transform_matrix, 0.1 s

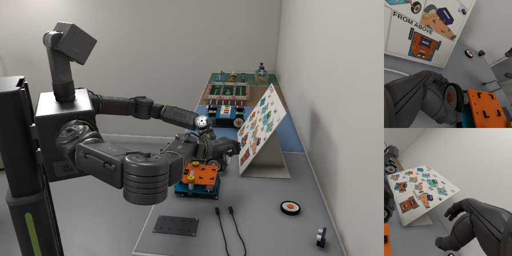R 540 -218 146, 57 9 -82, 81 13 57, 44, tips 13 11 104, 20 68 106, 5 68 105, -8 34 55, -18 33 50. L 548 -73 44, -60 -72 -34, -77 42 47, 57, tips 13 -6 105, 20 -76 106, 5 -75 105, -9 -36 47, -18 -35 42. Base. Camera 87 -1062 645, 33 87 -38, 93 -36 -1
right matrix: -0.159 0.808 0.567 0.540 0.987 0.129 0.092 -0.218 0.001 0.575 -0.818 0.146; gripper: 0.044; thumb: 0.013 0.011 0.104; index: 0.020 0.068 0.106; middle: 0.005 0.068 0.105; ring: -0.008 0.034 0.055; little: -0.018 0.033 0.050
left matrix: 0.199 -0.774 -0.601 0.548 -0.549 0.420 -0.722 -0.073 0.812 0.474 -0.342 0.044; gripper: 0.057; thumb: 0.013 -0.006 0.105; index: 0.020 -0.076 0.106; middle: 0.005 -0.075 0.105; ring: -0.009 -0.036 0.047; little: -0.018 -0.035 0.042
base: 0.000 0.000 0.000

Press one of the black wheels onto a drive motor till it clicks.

right matrix: -0.159 0.808 0.567 0.540 0.987 0.130 0.092 -0.218 0.001 0.574 -0.819 0.146
left matrix: 0.198 -0.775 -0.601 0.548 -0.550 0.420 -0.722 -0.073 0.812 0.473 -0.343 0.044; gripper: 0.042; thumb: 0.015 -0.037 0.099; index: 0.019 -0.060 0.105; middle: 0.005 -0.058 0.102; ring: -0.009 -0.035 0.047
